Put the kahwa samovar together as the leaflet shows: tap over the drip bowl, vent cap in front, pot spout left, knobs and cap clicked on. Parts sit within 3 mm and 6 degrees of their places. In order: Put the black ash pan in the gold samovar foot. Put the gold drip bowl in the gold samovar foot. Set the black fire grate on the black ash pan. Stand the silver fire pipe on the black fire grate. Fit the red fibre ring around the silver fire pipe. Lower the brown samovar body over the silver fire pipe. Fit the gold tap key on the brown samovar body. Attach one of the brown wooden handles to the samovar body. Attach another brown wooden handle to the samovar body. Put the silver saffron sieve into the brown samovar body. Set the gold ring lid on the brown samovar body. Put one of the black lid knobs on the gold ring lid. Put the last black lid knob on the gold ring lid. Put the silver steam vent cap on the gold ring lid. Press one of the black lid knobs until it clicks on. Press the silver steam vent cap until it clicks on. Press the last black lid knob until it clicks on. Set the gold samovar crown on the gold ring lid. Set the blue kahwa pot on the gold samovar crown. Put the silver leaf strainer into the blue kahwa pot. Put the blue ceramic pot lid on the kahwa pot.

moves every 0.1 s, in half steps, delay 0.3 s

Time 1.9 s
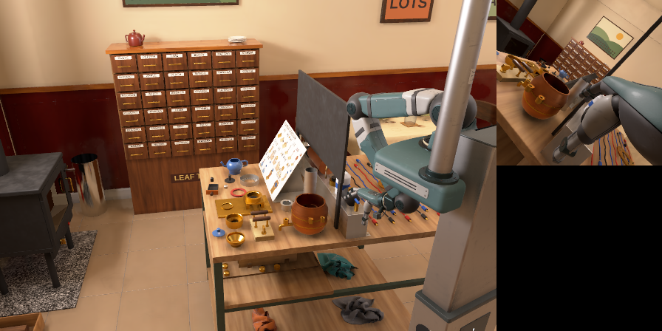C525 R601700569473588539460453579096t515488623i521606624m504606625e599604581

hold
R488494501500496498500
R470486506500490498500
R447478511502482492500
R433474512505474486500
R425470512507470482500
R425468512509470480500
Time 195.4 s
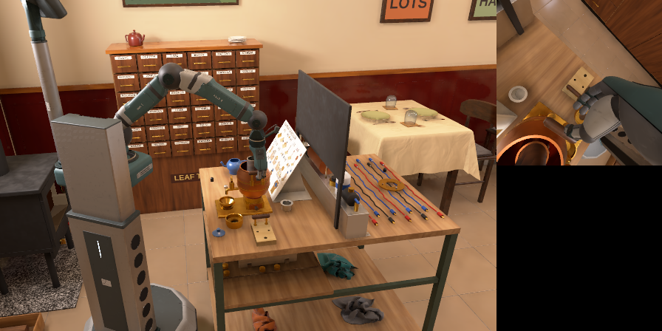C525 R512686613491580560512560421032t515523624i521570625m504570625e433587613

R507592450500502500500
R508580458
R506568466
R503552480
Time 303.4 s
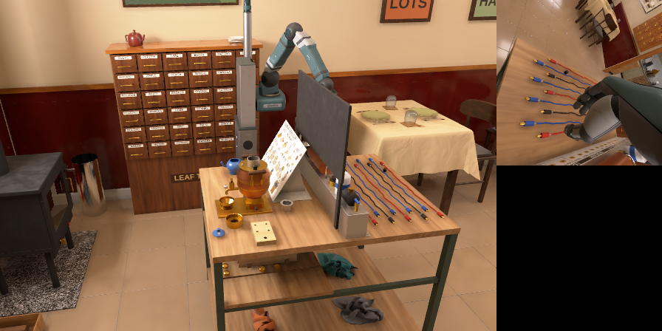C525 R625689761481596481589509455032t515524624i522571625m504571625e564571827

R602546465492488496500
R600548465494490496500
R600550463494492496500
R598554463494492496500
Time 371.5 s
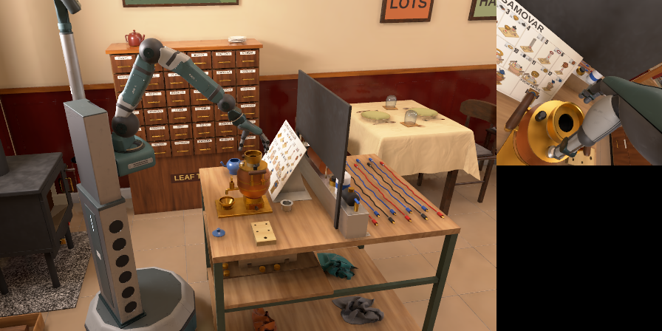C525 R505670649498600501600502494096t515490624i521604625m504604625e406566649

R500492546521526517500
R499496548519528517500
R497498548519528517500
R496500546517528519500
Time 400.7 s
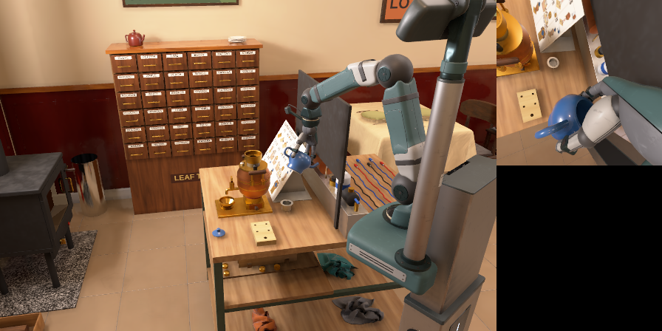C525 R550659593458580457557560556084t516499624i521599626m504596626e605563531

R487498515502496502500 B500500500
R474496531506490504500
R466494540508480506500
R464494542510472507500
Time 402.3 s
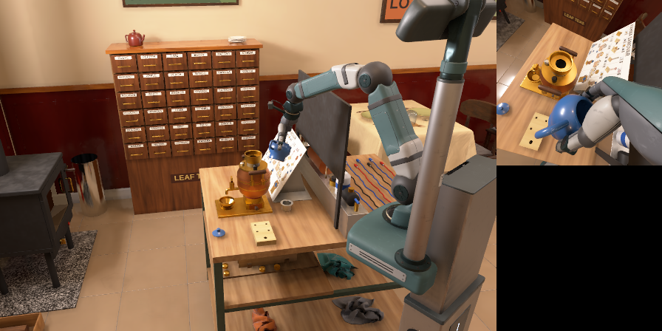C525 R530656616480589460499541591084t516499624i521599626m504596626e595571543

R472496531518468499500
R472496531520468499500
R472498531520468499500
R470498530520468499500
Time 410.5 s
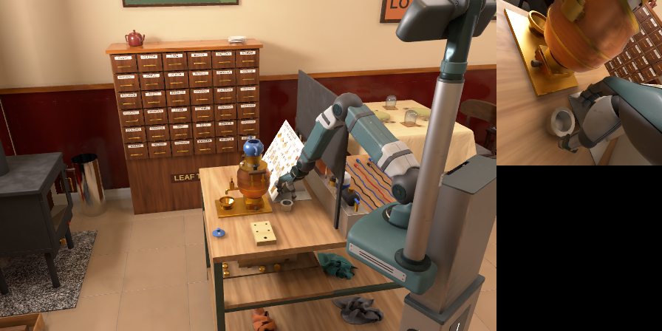C525 R543726641509599507439500579071t515504624i521589625m504589625e585602572

R500502500
R500506500498502500500
R500510498
R498510498
R498510500
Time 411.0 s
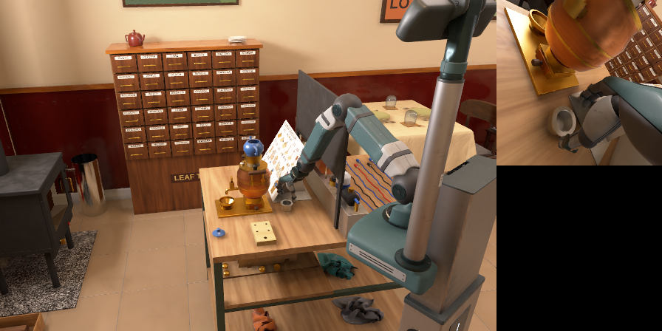C525 R544727640509599507439500579071t515504624i521589625m504589625e585602572

R500510500
R500510500
R500510500
R500510500
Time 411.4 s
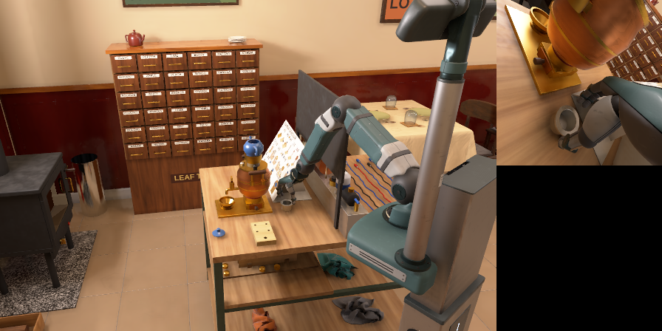C525 R543729640509599506439501579071t515504624i521589625m504589625e584604573

R500510500
R500510500
R500510500
R500512500
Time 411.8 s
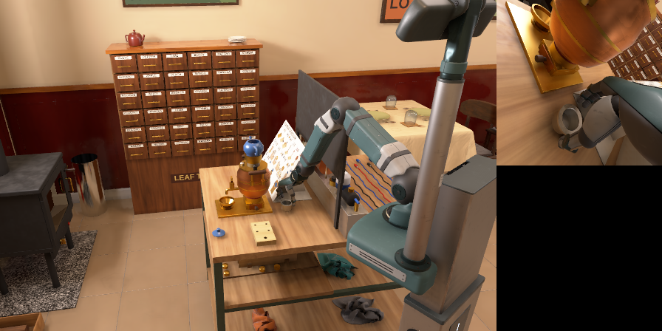C525 R543731640508599506439501579071t515504624i521589625m504589625e584605574

R500512500
R500508498
hold
R500500500
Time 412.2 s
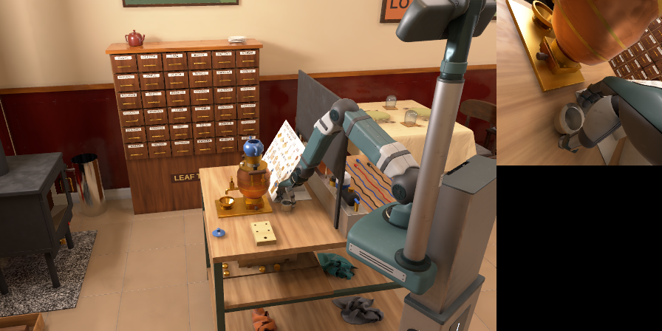C525 R543734640508599506439501579071t515504624i521589625m504589625e584607574

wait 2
Rt500505500i500494500m500495500
hold
Rt500505500i500495500m500495500
Rt500505500i500495500m500495500
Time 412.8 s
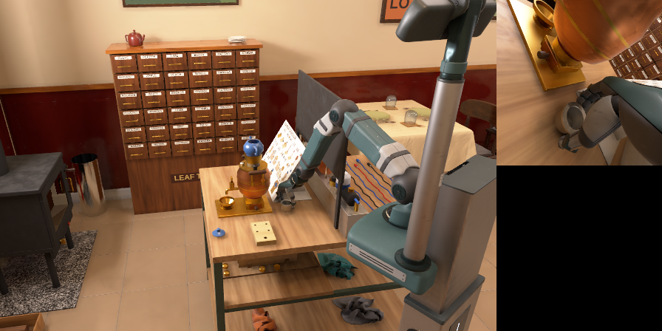C525 R543734640508599506439501579071t515504624i521589625m504589625e583608575

Rt500505500
Rt500503500m500499500
Rt500506500i500496500m500499500
hold
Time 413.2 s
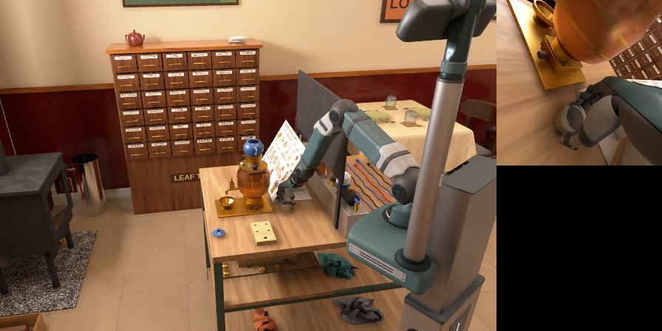C525 R543734640508599506439501579057t515510624i521582625m504582625e583608575

Rt501507500i500495500m500498500
Ri500494500m500497500
R500496500502500500500
R500488500
R500476500
R500468498
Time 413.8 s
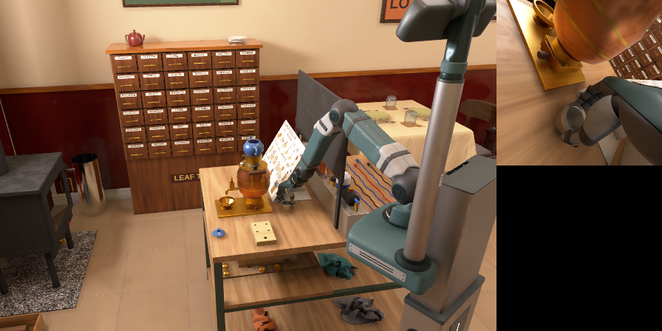C525 R543734640508599506439501579053t515513625i521580626m504580625e583608575

R500466500
R500468500500500500500
R500478500
hold
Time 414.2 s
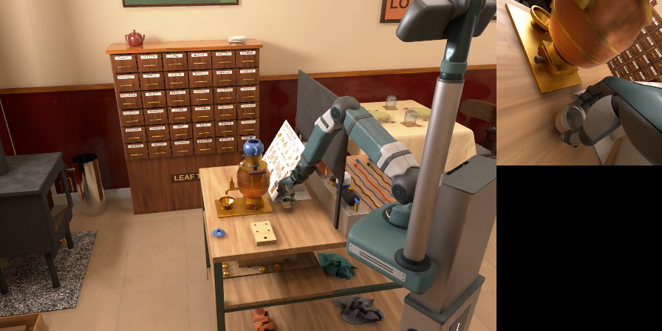C525 R543729640508599507439500579053t515512625i521580626m504580625e584605573

R500498500
hold
hold
R498476502
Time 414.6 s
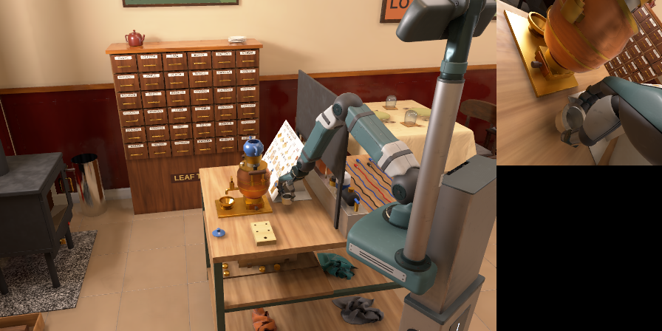C525 R543726640508599506439500579053t515512625i521580626m504580625e585601572

R494450506
R489422509
R485406511498498500500
R483394513496498498500
R483390515
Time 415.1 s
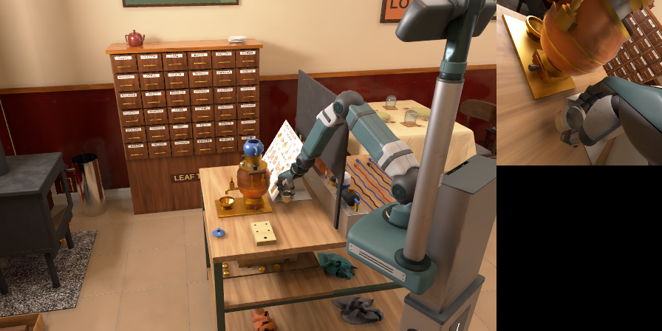C525 R543719641508599507439500579053t515512625i521580626m504580625e586596569

R481388515496498498500
R477388513496498498500
R473390513494498498500
R469392512494498498500
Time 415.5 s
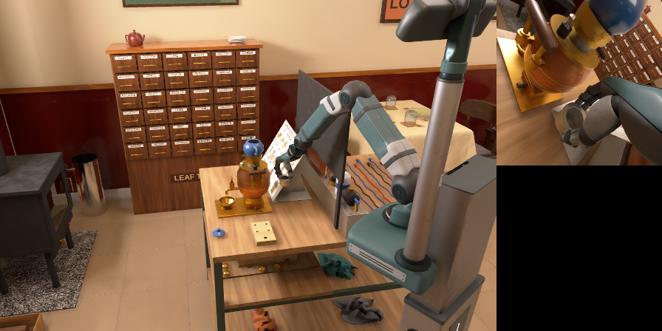C525 R539697644509599505438502579053t515512625i521580626m504580625e590586562

R465394514494496498500
R459396512494496498500
R451398511496496498500
R443404509496494498500
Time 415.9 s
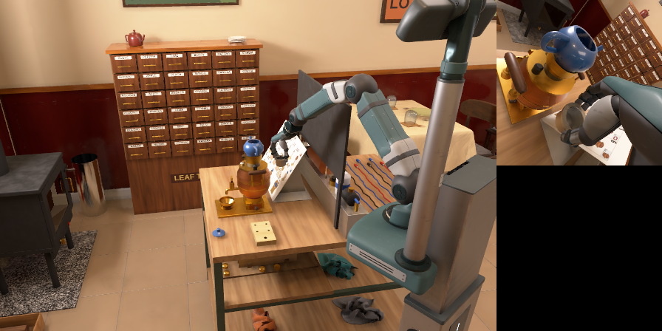C525 R534677646510599502437505578053t515512625i521580626m504580625e591582558

R432418504500492500500t499507499
R424434500504492504500
R424458496506492506500
R432480494506492504500
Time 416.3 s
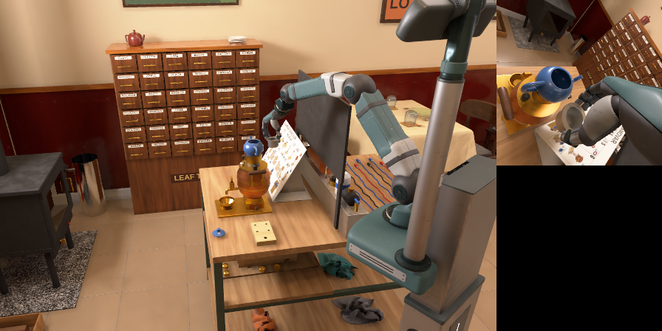C525 R525656648512599499435509575053t515512625i521580626m504580625e588583557

R446500493506492504500
R464510496
R484510495
Rt501507500
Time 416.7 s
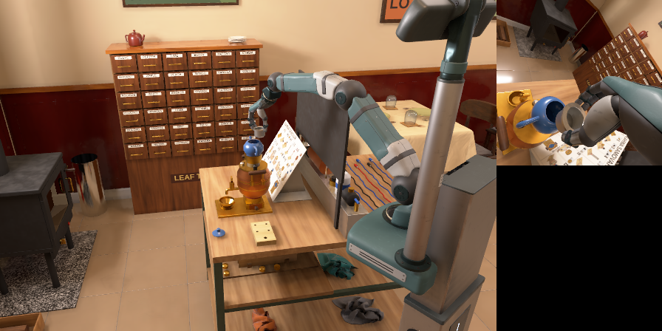C525 R510646648509600502430505571053t514513624i521580626m504580625e582588559

R500500500
hold
R500502500
R500504500
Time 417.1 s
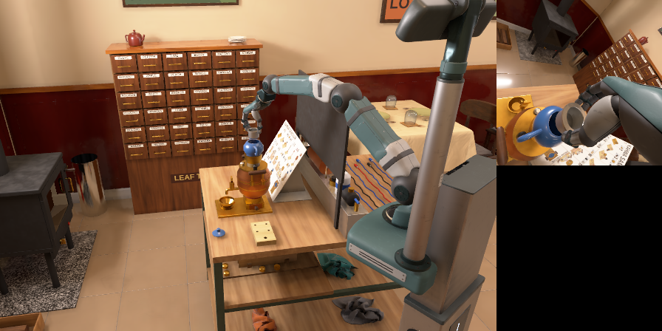C525 R505648647508600504429503570053t514512624i521580626m504580625e580590559

R500508500
R500510500
R500512500
R500510500
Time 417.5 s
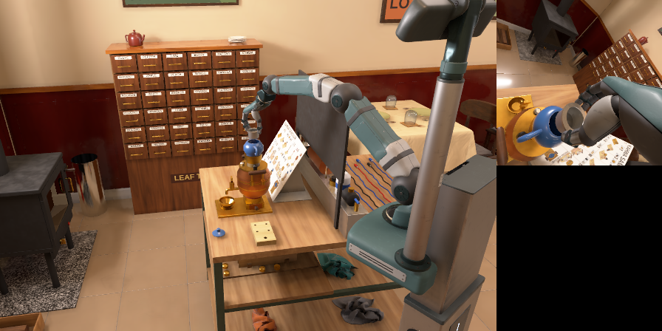C525 R505648647508600504429503570053t515513625i521580626m504580625e580590559

R500510500502498500500
R500510500
R500512498500500500500
R500512498t502507499
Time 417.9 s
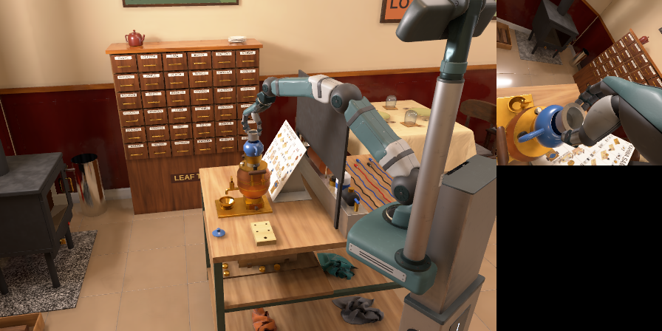C525 R505651647508600504429503570053t515513625i521580626m504580625e580590559

R500510500
R500510500
R500510500
R500512500
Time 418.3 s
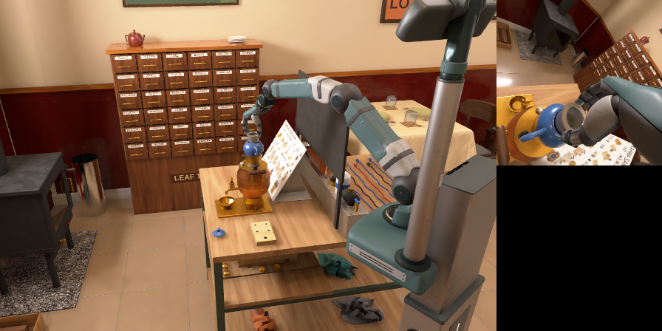C525 R505653647508600504428503570053t515513625i521580626m504580625e580590559

R500512500
R500512500
R500510500
R500510500
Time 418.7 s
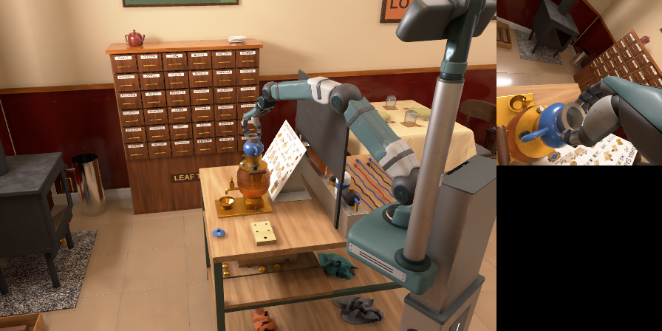C525 R505655647508600504428503570053t516513624i521580626m504580625e580591559

R502510500
R502510500
R500508500t499507500i499495499m501499500
hold
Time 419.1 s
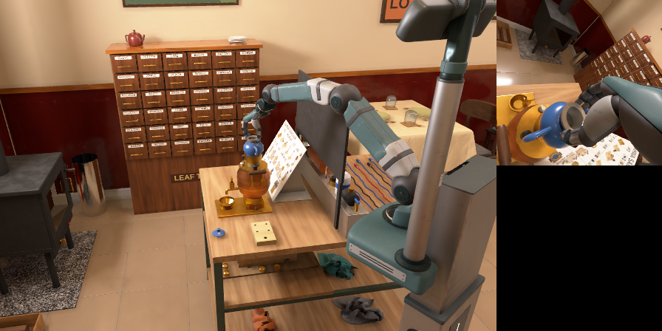C525 R505658647508600504428503570053t516513624i521580626m504580625e579591560

R500502500t500505500i500496500
Rt501502500i500499500m500499500
Rt501499500i500501500m499501500
Rt501497500i500503500m499503500
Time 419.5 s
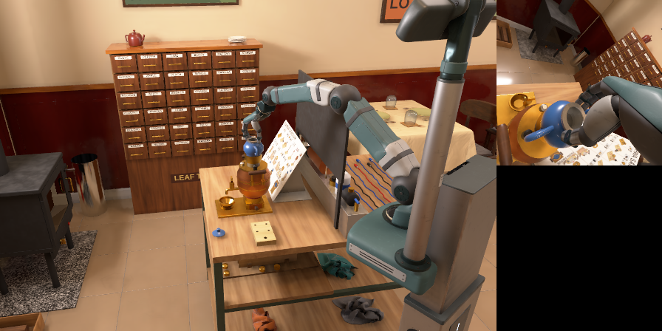C525 R505659647508600504428503570053t515512624i521580625m504580626e579591560

Rt500495500i500505500m500505500
Rt500494500i500506500m500506500
Rt499496500
Ri500502500
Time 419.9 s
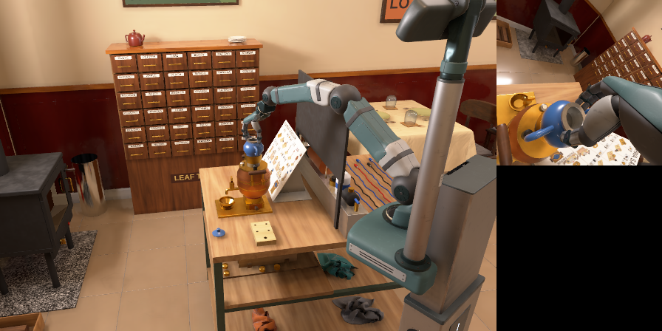C525 R505659647508600504428503570056t516511624i521582625m504581626e579591560

hold
hold
R498480498t500506500i500495500m500494500
R492462494500498500500t500512500i500489500m500488500
R473468475500496500500t500512500i500489500m500488500
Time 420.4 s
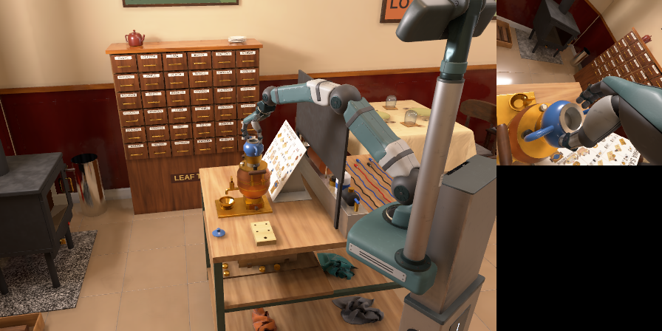C525 R505659647508600504428503570067t515506624i521587626m504587626e579591560

R450492455498494502500t500511500i500488500m500488500
R437522439498492502500t500509500i500494500m500494500
R438542431498490504500t500503500i500494500m500495500
R446556427500490504500t500503500
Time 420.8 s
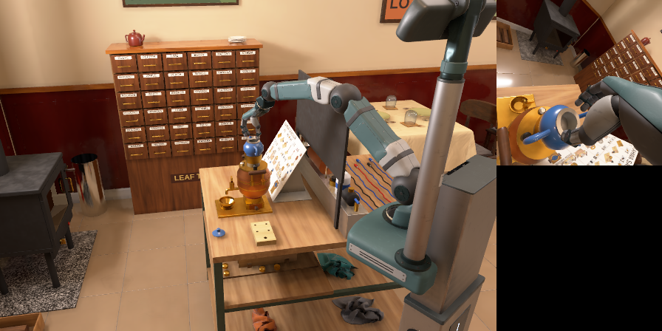C525 R502654644507600504427503568045t515517625i521577626m504575626e578590558

R454562429500492504500m500498499
R460570430498494504500t500507499i500495499m500498499
R462576432498494504500t500501500i500500499m500501500
R463578434498494504500i500501500m500501500
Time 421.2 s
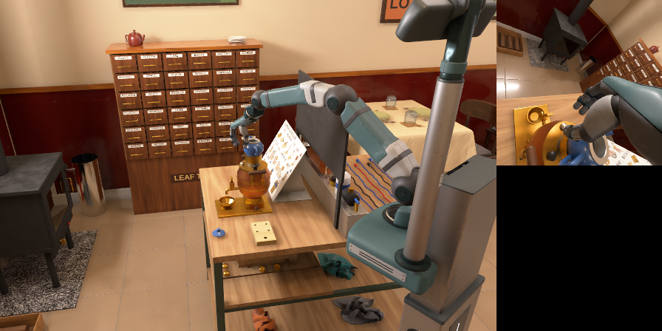C525 R491661632505600504423502564033t515522625i521570626m504569626e574590554

R465580434498494502500t500498500
R467580436498494502500
R469582438498492502500
R469584438498492502500
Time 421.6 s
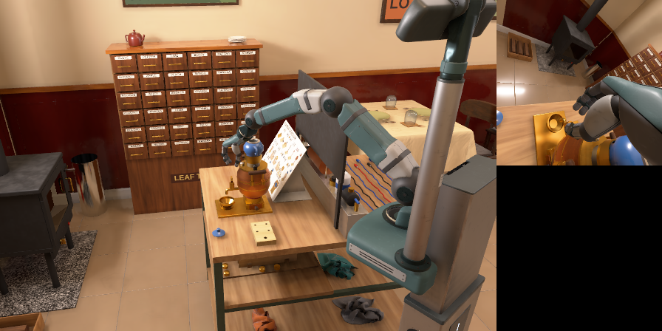C525 R483677618503600503420500560029t515525624i521568625m504569625e570591550

R469584440498494502500
R471586442498494502500
R475588447498494502500
R478588453500494502500
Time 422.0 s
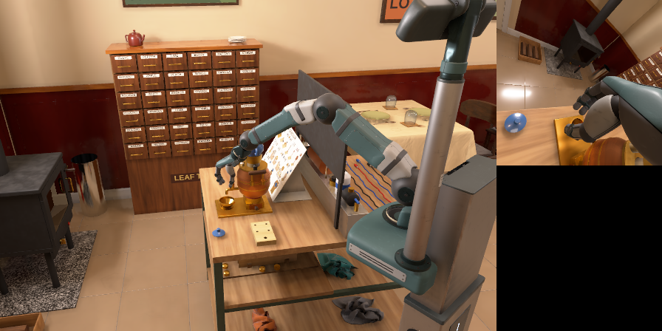C525 R476694606501600501417500556031t515524624i521569625m504569625e564596548

R482584463500494502500
R487576473
R493566484500498500500
R496550492
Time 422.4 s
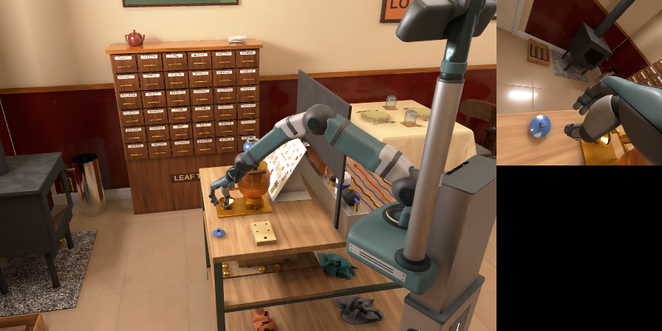C525 R471712595500600500415500552031t515524624i521569625m504569625e557605547

R498536496
R498518498
hold
hold
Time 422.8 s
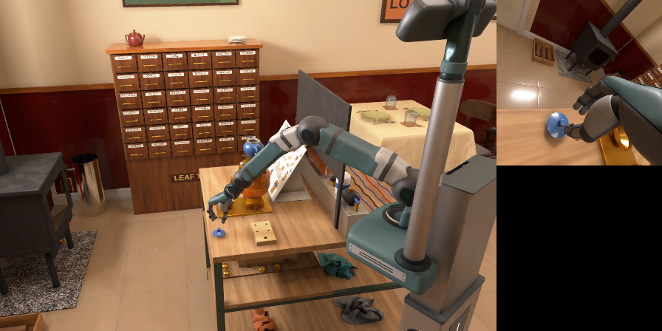C525 R469726591500600500413500550031t515524624i521569625m504569625e553614547

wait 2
R502500500500500500500
R502504502
R500508502
R498512502
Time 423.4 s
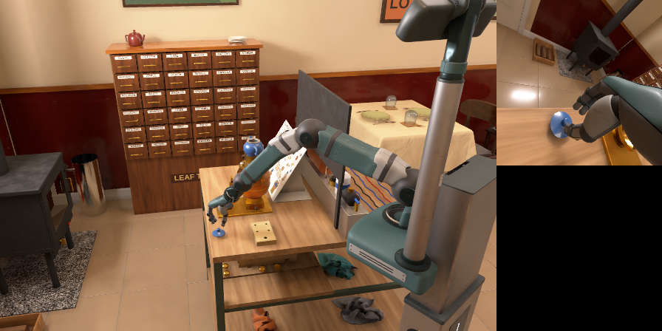C525 R469728591500600500413500550031t515524624i521569625m504569625e552616547

R500512500
R500512500
R500512502
R500512502
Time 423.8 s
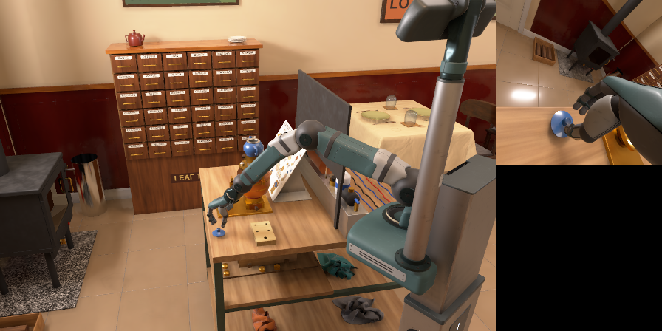C525 R469730591500600500413500550031t515524624i521569625m504569625e552617548

R500512500
R500512498
R500512500
R500512500
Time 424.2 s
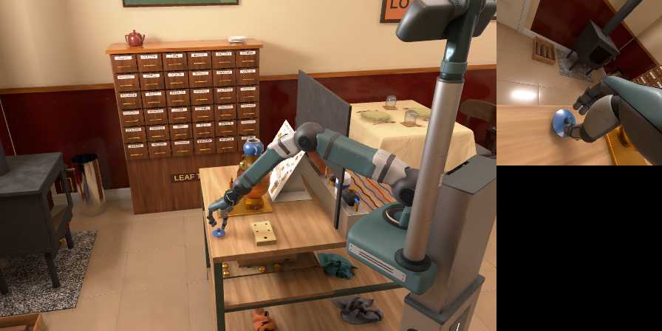C525 R469732591500600500413500550031t515524624i521569625m504569625e551619548

R502512500
R500512500
R500510500
R500506500
